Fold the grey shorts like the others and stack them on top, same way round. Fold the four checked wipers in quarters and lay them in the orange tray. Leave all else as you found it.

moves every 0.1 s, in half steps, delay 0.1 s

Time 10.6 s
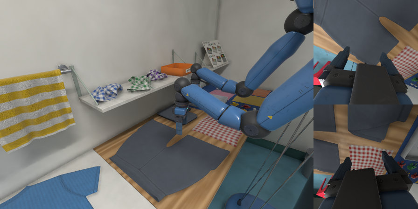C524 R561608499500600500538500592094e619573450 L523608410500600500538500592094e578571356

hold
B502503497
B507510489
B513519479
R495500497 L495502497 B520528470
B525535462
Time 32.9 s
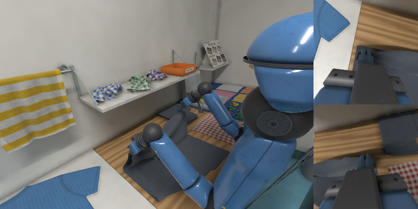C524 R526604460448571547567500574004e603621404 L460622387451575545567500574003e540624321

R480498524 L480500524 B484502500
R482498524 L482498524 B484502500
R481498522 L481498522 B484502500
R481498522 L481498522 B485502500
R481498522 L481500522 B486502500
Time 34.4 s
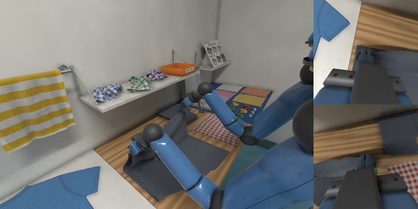C524 R526604460448571547568500574004e606615398 L460622388451575545567500574003e541619317

hold
hold
hold
R500498500 L502500499
hold
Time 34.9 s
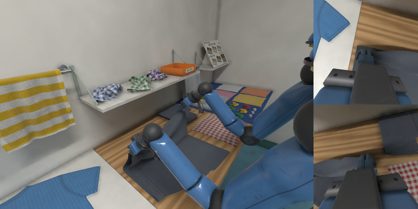C524 R526604460448571547568500574004e606615398 L459622388451575545567500574003e541618317

hold
hold
hold
R502496499502500501500 L502496499502500501500
R503492497503500505500 L501494498503500505500
R505484495506500509500 L503492495506500509500
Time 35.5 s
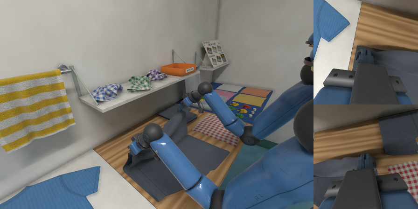C524 R526604460448570548568500574004e606616398 L460622388451574545567500574003e541619316

R509478494511500511500 L505486495511500511500
R512472491514500515500 L508482492514500515500
R515468488517500518500 L510480489517500518500
R517468485520500521500 L511482489518500520500
R518470483520500521500 L513482488518500522500
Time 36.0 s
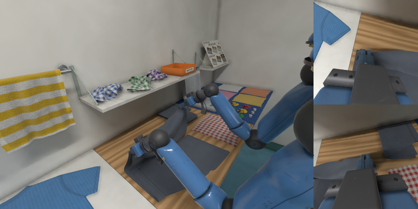C524 R529598458440558555568500574004e612619393 L461618386442562553567500574003e548622310

R522474482520500521500 L513484486520500521500
R524478481522500521500 L515488486520500521500
R525484479522500521500 L515490486520500521500
R527488476521500523500 L516492483518500520500
R528490474521500523500 L518494483518500520500
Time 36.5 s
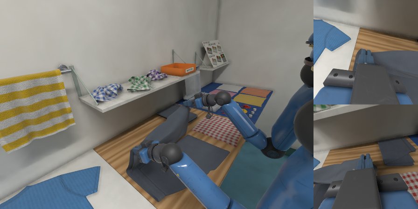C524 R535591453430532564568500574004e627624382 L465614382432538562567500574003e561625299

R530494473520500521500 L518496483518500520500
R533494470520500521500 L520498480517500518500
R537494467520500521500 L521500480517500518500
R539496467520500521500 L521502480517500518500
R537498467518500522500 L520504480515500519500
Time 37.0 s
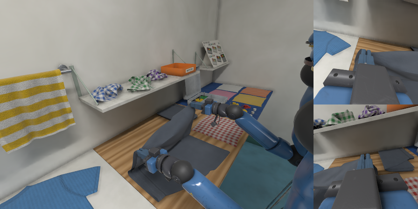C524 R544589445426504568568500574004e648625369 L471614377427515567567500574003e574625289

R531500471515498519500 L519504485514500515500
R525502477514498513500 L515504486511500511500
R517502485508500508500 L510504489506498509500
R510500491505500505500 L504502493503498505500
L501500498502500501500
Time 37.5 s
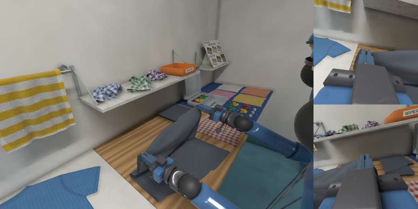C524 R552590438427484566567500574004e662621362 L475615372426498567567500574003e581624284

hold
R500500500
hold
hold
hold
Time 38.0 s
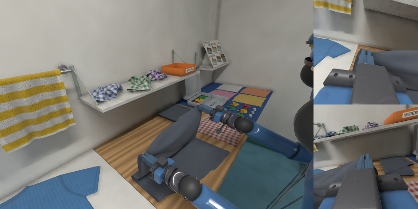C524 R552590437427483566567500574004e663621362 L475615372426496567567500574003e581623283

hold
hold
hold
hold
hold
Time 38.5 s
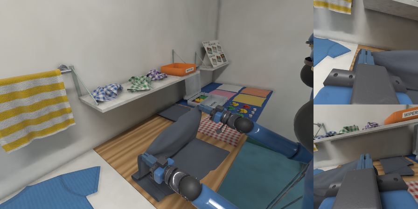C524 R552590437427483566567500574004e663621362 L475615372426496567567500574003e581623283

L500500500
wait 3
R503500497 L502500499
R509504494 L505502497498500499500
R515510486498500499500 L508504492497500495500
R523514479 L511508487494500493500
R531520475497500497500 L514510484492500494500
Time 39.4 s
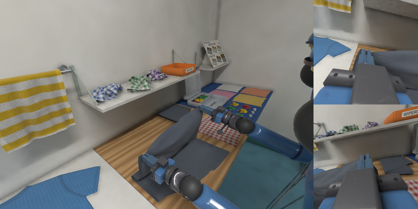C524 R554591435427484566567500574004e666620361 L476616372426499567567500574003e582623283

R535528470497500495500 L518514483492500492500
R537534467497500497500 L520518480491500490500
R537536467497500497500 L520520480491500488500
R537540469495500495500 L518520483491500488500
R535542470495500495500 L518524483489500489500
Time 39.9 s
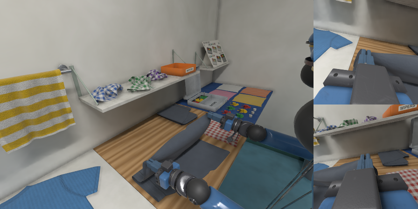C524 R564599427426489566567500574004e680614357 L481620367426511567567500574003e587622279

R531546471495502495500 L516526481489500489500
R530548473494502493500 L516528483488500487500
R529552476494500493500 L515528486488500487500
R525554479494500491500 L513530486486500487500
R521556480493500489500 L513532488486500485500
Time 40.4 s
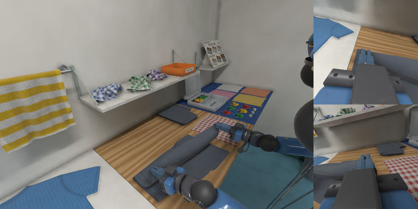C524 R573612419426496567567500574004e694606362 L486628362429527565567500574003e591620276

R520558480491500490500 L513534488486498485500
R520560482492500492500 L511536489488500485500
R519560485492500492500 L510536489488500487500
R517562485491500490500 L508536492486500487500
R515562486491500490500 L508536492486500487500
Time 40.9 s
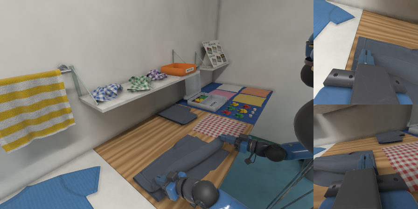C524 R579629414426508567567500574004e699603373 L489637359434545560567500574004e592620276

R513560488492500492500 L506536492488500487500
R510558491494500491500 L507534494491500488500
R507548494494500493500 L505530495491500490500
R505538497495502495500 L503524495492500492500
R503526497497502497500 L501514498495498495500
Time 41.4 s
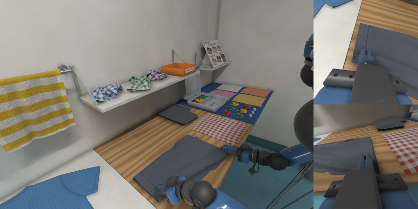C524 R582645411427518566567500574004e698604382 L491647357440558555567500574004e590621277

R502514499499500496500 L502508499497498497500
R502506499
L500502500
R501502502
R501502502
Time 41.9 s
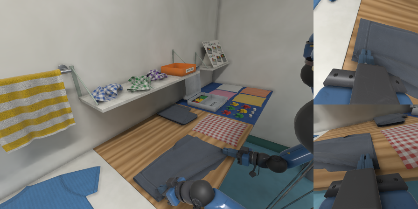C524 R582649411428520566567500574004e697604384 L492649357441561553567500574004e589621278

hold
hold
R499496502 L498498501
R495488505 L497494503
R490478511 L495486505501500502500
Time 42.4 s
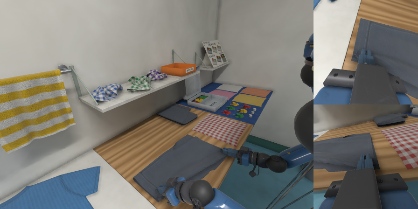C524 R582648411428521566567500574004e697604383 L492649357441561553567500574004e589621278

R485466514 L493478506503500503500
R478454518 L490470509
R473446522 L485464512503500503500
R470442527 L483464515503500503500
R467442530 L483464515503500503500
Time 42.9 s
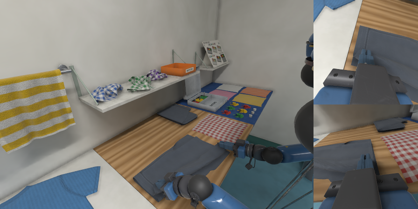C524 R577638415428521566568500574004e696605368 L489643359440559554567500574004e587622279

R465442532 L481464515503500505500
R465442532 L480464518503500505500
R465444532 L480466518505500503500
R463448533 L479468520505500503500
R462450535 L479468520503500503500
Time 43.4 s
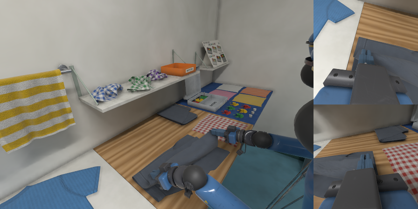C524 R567622424428521566567500574004e685611358 L484633364438555556567500574003e581624284

R460452538498500499500 L479470520503500503500
R460454538497500497500 L477470521
R460454536497498495500 L477472521501500502500
R460454536 L477472521501500502500
R460454536497500497500 L477474521
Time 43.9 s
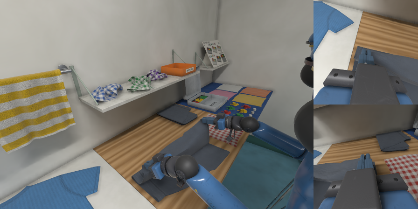C524 R556609434428523565567500574004e666620361 L478625369437552557567500574003e573625290

R459458538497502495500 L475474521501500502500
R457460541497500495500 L473476524
R454466544497500497500 L472480526502500501500
R452472544497500497500 L470482527
R450480545495500495500 L469488529
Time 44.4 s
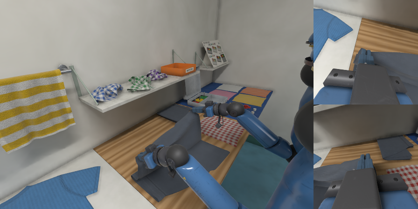C524 R543597447429528564567500574004e638625375 L470618377436551558567500574003e561625299

R450490547495500495500 L467494530
R449498549497500495500 L465500532
R449504549495500495500 L463506533498500501500
R448506547494500493500 L463510533498500499500
R456510543494500491500 L467514530
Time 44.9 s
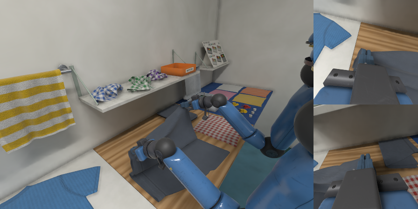C524 R529596459430534563567500574004e623623386 L461617385436551558567500574003e553623306

R482520517492500492500 L483520515497500497500
R510532489492500492500 L504524499497500497500
R533536468494500493500 L519520485497500497500
R547534458497500497500 L527516476
R550536455497500497500 L528514474499500498500
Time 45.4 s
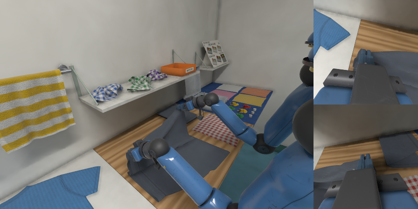C524 R527603461433544560567500574004e620622388 L458623388438555556567500574003e551623308

R546538456497500495500 L526516474
R543540459497500495500 L525520477498500499500
R543544461497500497500 L525524477498500499500
R543546461497500497500 L527524476498500499500
R543546461497500497500 L526526474498500499500
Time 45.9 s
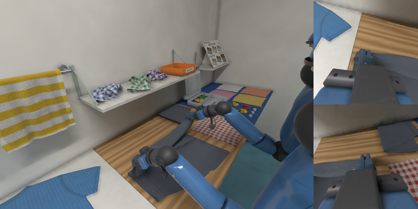C524 R540614449435548559567500574004e636625377 L465629381439556556567500574003e559625301

R541546462497500497500 L526526474
R540548462497500497500 L527528476499500498500
R540550462497500497500 L527528476499500496500
R540550462497500497500 L525528477
R540550464497500495500 L523528477498500499500
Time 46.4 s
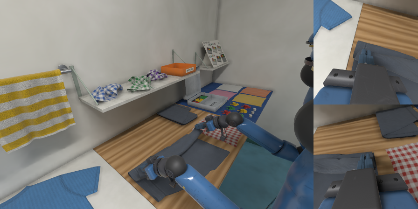C524 R552629438437552557567500574004e656623365 L473637373440558555567500574003e569625293

R538552465495500495500 L525530477
R536552465495500495500 L523530479497500497500
R535550470497500495500 L522530482
R528544474497500497500 L517524485498500499500
R521534480497500497500 L513520488
